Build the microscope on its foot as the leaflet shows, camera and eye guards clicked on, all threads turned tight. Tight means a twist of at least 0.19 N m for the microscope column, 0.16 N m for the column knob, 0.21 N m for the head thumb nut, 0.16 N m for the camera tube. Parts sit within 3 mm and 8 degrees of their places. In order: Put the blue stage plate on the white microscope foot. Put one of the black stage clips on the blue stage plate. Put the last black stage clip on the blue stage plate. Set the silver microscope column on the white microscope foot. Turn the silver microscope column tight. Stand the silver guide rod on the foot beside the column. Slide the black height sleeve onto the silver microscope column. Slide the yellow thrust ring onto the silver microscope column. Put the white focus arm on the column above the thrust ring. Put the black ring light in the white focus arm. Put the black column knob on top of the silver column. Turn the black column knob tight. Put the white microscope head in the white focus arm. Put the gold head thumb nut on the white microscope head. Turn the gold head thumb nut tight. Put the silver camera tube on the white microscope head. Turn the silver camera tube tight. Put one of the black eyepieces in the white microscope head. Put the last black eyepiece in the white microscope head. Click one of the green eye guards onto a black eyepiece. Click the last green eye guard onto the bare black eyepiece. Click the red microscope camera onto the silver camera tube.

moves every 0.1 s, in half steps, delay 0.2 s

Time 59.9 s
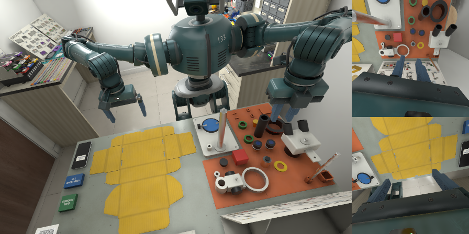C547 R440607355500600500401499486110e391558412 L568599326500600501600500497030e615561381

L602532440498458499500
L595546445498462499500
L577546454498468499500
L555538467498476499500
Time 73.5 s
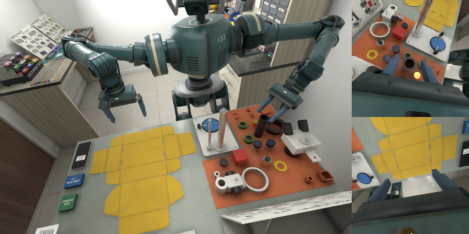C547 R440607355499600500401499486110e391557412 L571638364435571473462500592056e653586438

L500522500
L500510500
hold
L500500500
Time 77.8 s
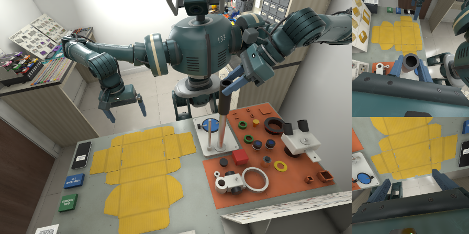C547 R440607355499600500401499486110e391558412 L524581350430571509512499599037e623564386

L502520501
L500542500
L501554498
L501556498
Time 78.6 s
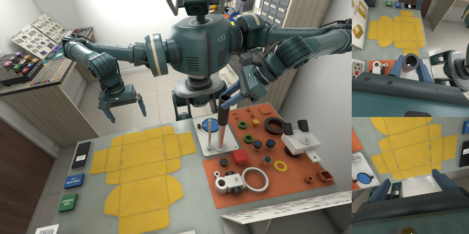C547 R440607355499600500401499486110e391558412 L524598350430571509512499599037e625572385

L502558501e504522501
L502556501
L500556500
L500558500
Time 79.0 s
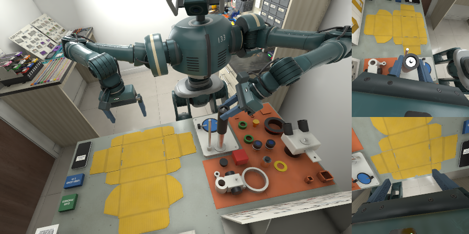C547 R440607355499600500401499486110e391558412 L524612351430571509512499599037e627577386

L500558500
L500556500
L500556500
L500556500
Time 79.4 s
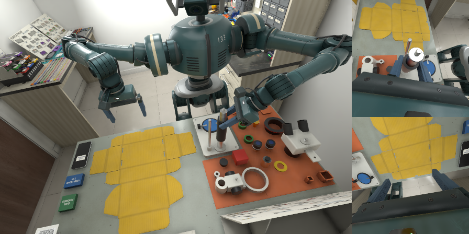C547 R440607355499600500401499486110e391558412 L524625351430571509512499599037e627583385

L502548501
L502540501
L501526498
L500516500
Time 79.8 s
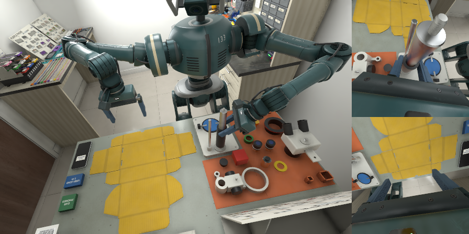C547 R440607355499600500401499486110e391558412 L524634351430571509512499599037e627589386

L500506500
hold
hold
L500502500500500500510
L500502500500500500508
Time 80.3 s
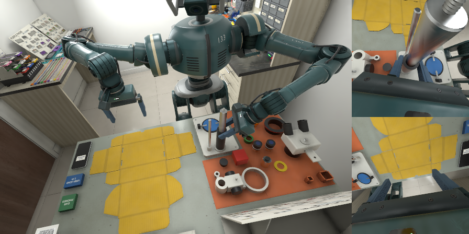C547 R440607355499600500401499486110e391558412 L524636351430571509512499599037e627590386

hold
hold
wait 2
L517482498e509486508
L535466495e523476519
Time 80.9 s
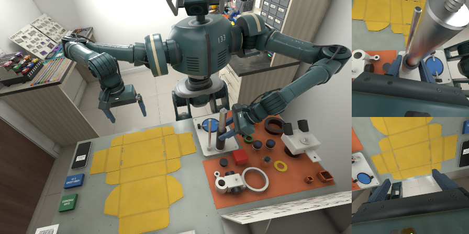C547 R440607355499600500401499486110e391558412 L524637351430571509512499599045e627590386

L543462494501494498500e527476524
L543468491505486494500
L542486480514462486500
L542508473523438478500
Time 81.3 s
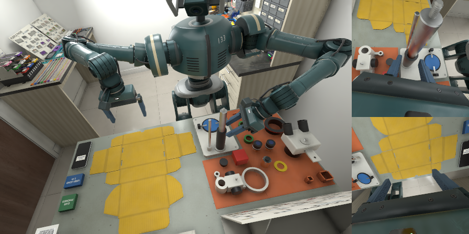C547 R440607355499600500401499486110e391558412 L534629349432573505503496600045e632585390

L545516469527424473500
L549516468527418470507
L551516469528416468500
L551516472529416470507e471442485
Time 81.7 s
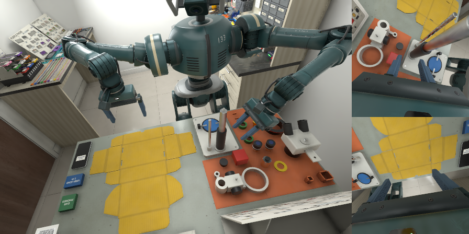C547 R440607355499600500401499486110e391558412 L544632342451586487447483583052e633574392

L552516473529416470500
L554516474529416470506
L553516476529414470500
L550514479529414470500
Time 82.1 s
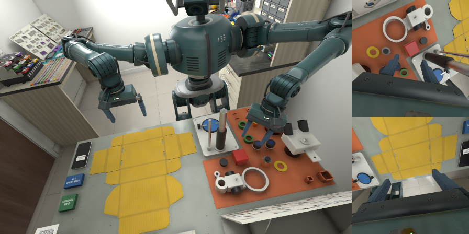C547 R440607355499600500401499486110e391558412 L555636337479597485409486539064e625564388

L551514482528416468500
L549514483525416469500e444486468
L543518481511416470500e448492472
L538524482497418469500e452492477
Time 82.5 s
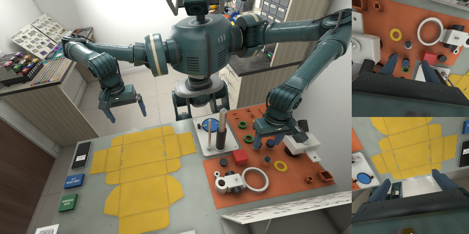C547 R440607355499600500401499486110e391558412 L566639332507600502404507474064e614560381

L537534483483420466500e455496479
L535536482472422462500e462514477
L532538482467422461500e469536475
L531538487466422460500e463544473
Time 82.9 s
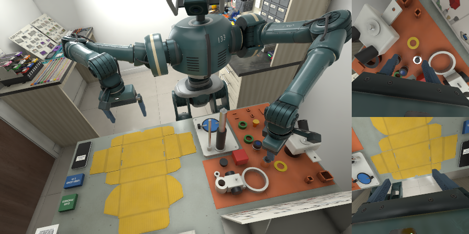C547 R440607355499600500401499486110e391558412 L574645328531595503440522423064e605561376

L530536488467426461500e463548476
L526532490469434465500e462550477
L519526492476448473500
L514520496484464482500
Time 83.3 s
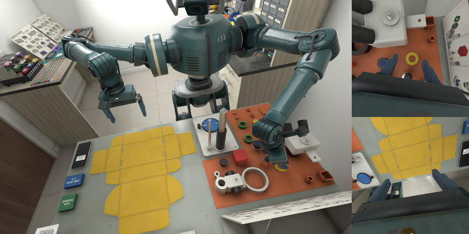C547 R440607355499600500401499486110e391558412 L581653325555583505495509401064e597571370

L507518498492482491500
L503518500497494497500
L500512500
hold
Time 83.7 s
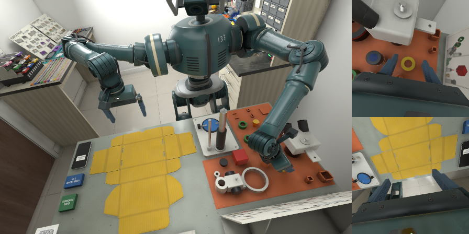C547 R440607355499600500401499486110e391558412 L583657325561579509513501401064e593576369

hold
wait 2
L502518501
L502536501e498530496
L502538501e500534497
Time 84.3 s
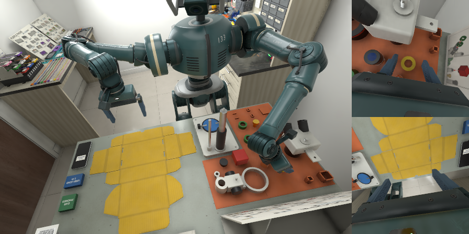C547 R440607355499600500401499486110e391558412 L583658325561579508513501401064e592577368

L502526501e504530498
L502514501
L500504500
hold
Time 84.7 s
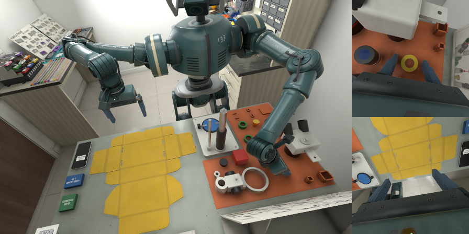C547 R440607355499600500401499486110e391557412 L583665325561579509513501401064e593583368

L500502500500500500460
L500502500500500500460
L500502500500500500460
L501502498500500500460
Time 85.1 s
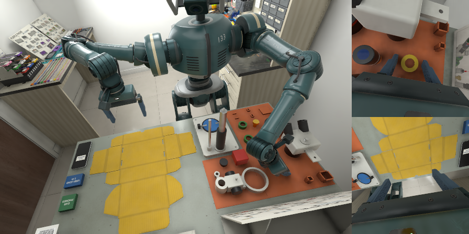C547 R440607356500600500401499486110e391558412 L583665325561579509513501401050e593583368

L501502498500500500490
L500502500500500500490
L500502500500500500490
hold
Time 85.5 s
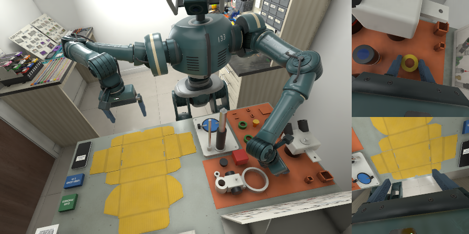C547 R440607355499600500401499486110e391558412 L583665325561579509513501401045e593583368

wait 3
L500476500
L497448500500506500500
L489418501502524504500
L481398505504544508500
L476386504504554511500
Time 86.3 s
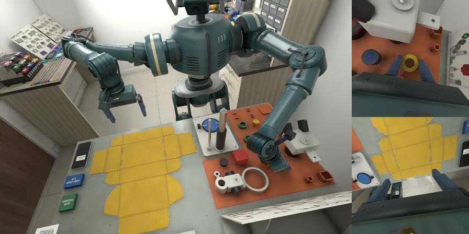C547 R440607355499600500401499486110e391558412 L581652325560580501500502400045e596575369

L472384506504554511500
L472382506504556511500
L471382507504556511500
L471384507504556511500e535440549
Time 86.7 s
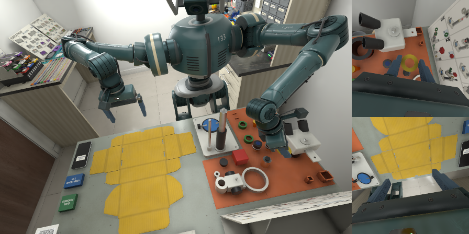C547 R440607355500600500401499486110e391558412 L576630326550584482463502407045e606557377

L468386511504556511500e532448549
L459398516504556508500e526460541
L447414522501556506500
L429440531496556502500
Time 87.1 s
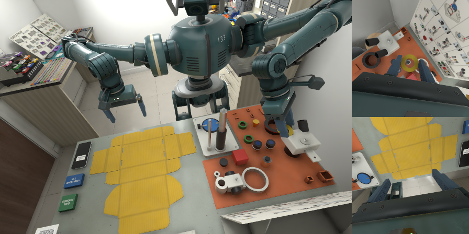C547 R440607355499600500401499486110e391558412 L568605329533588467428500431045e613546388

L415462539493556499500
L400482545490556497500
L392494552487556497500
L387500555485556496500e462482490
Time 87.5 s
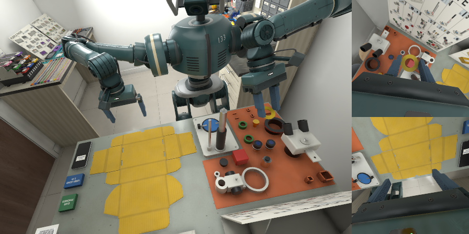C547 R440607355499600500401499486110e391558412 L547596338513586450404498472045e612542390

L393502553487552497500e458482489
L423514538490542497500
L458526520491532498500
L482528506496518499500
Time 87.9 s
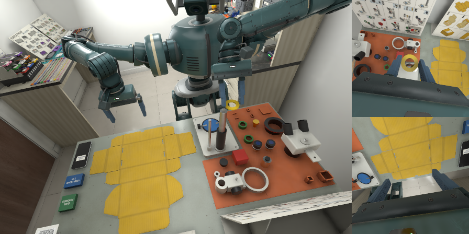C547 R440607356500600500401499486110e391558412 L528597348496580441400500508045e604539388

L496524499
L500514500500500500500
hold
hold
